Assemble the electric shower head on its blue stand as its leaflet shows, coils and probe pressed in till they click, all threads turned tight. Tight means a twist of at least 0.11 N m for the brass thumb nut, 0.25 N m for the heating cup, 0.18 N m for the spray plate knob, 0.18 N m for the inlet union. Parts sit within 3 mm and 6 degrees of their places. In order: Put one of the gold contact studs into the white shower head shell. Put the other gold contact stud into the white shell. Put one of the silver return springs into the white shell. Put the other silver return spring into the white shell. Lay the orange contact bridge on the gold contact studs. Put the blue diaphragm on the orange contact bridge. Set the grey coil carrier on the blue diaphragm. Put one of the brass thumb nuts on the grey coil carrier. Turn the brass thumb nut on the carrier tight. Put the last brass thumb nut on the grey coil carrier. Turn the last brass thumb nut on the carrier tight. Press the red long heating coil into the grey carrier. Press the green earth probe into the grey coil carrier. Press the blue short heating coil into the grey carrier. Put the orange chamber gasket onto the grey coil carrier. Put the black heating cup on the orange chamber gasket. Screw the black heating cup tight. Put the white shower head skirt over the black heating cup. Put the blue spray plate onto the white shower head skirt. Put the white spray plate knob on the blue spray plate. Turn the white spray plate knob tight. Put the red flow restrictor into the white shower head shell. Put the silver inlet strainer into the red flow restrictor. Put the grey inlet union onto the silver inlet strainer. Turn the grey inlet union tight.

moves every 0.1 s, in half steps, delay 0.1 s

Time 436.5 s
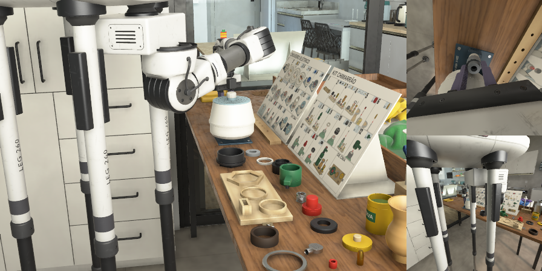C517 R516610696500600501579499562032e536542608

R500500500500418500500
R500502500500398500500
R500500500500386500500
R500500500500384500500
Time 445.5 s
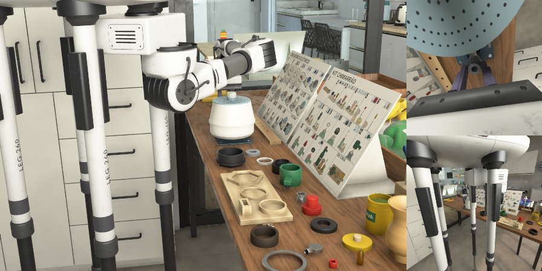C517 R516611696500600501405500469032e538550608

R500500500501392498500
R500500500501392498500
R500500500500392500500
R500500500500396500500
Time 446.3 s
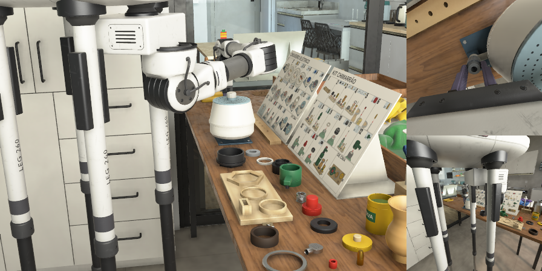C517 R516611696500600501506501400032e538552608

hold
R500500500500500500485
hold
hold
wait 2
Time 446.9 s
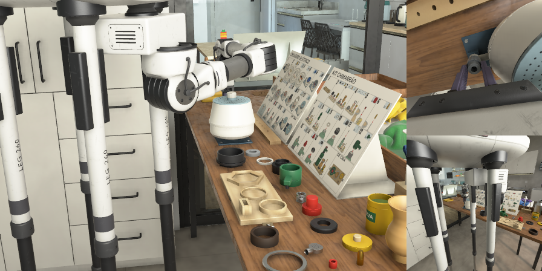C517 R516611696500600501509501400028e538552608

hold
hold
hold
R500500500500524500500
R500502500500550500500
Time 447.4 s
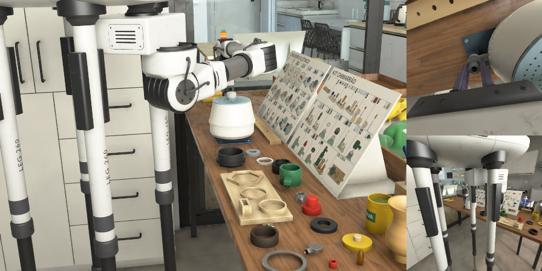C517 R516611696500600501503501400026e538552608

R500502500500578500500
R500502500500598500500
R500502500500610500500
R500502500499614502500
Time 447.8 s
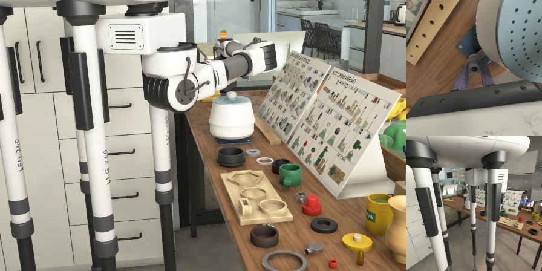C517 R516611696500600501443501418026e538551608

R500502500499614502500
R500502500499614502500
R500502500499614502500
R500502500499614502500
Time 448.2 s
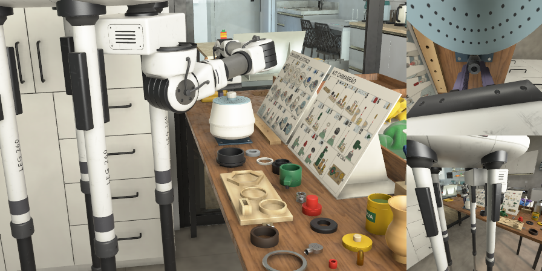C517 R516611696500600501400501493026e538549608

R500502500499614502500
R502502501499614502500
R502502501499614502500
R502502501499614502500
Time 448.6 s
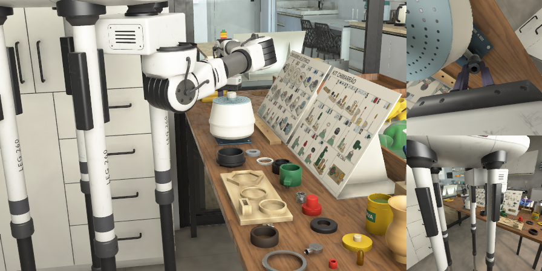C517 R516611696500600501419500559026e537548608

R502502501500614500500
R502502501500612500500
R502502501500600500500
R503502499500584500500
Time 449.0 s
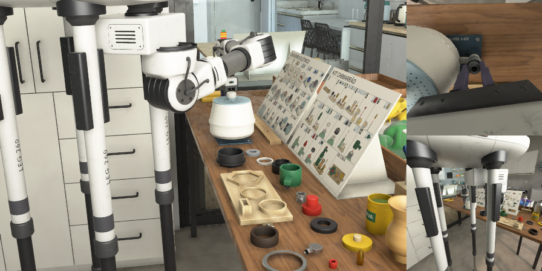C517 R515611696500600501483499599026e537546608

R503502499500566500500
R503502499500550500500
R503502499500538500500
R503502499500530500500
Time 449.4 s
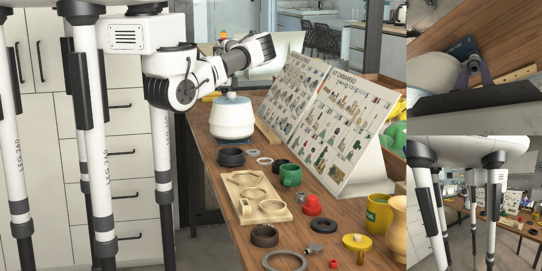C517 R515611696500600501520499598026e537545608

R503502499500518500500
hold
hold
R503502499500502500510
R503502499500502500508
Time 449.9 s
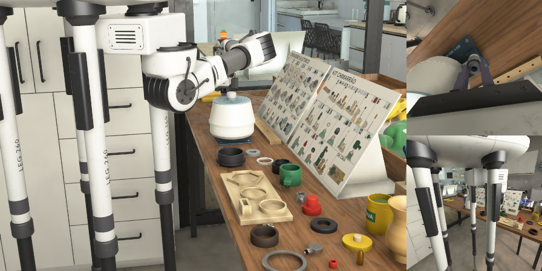C517 R516611696500600501527499596026e537545608

hold
R500500500
hold
hold
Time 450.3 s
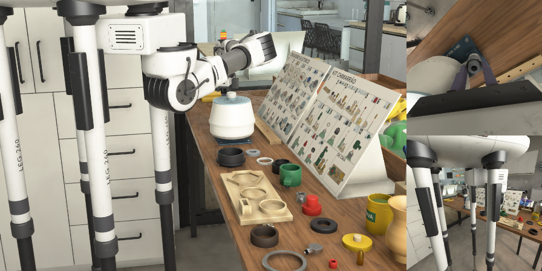C517 R516611696500600501528499596034e537545608

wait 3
R500484500
R500464500
R499434502
R498414506
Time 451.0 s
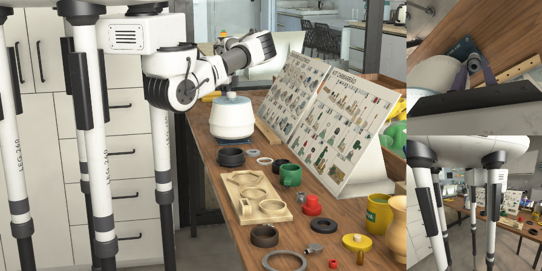C517 R516606696500600501528499596034e536542607

R491400514
R485398520500500500536
R483410524
R485426520
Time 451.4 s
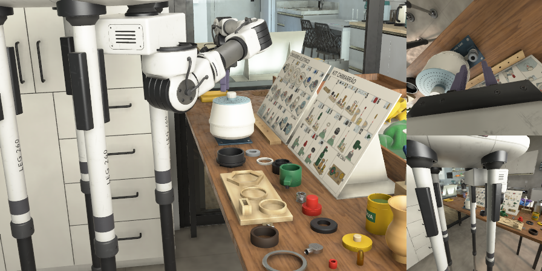C517 R513586699500600501528499596034e530534610

R488452515
R495474509
R499492504
hold
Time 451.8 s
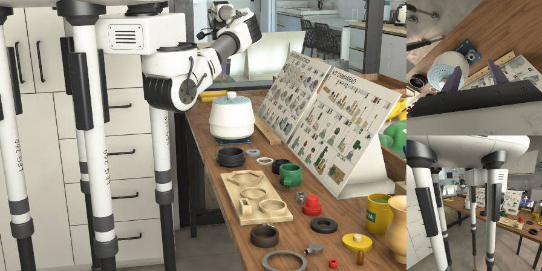C517 R511578701499600501528499596070e526531612

R500500500
hold
hold
hold
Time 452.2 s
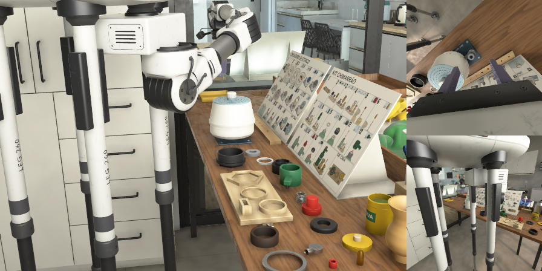C517 R511578701500600501528499596070e526531612

hold
hold
hold
hold
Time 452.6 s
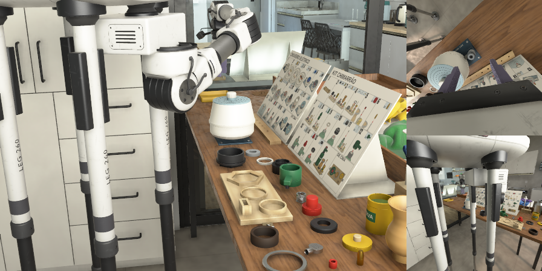C517 R511578701500600501528499596070e526531612

done
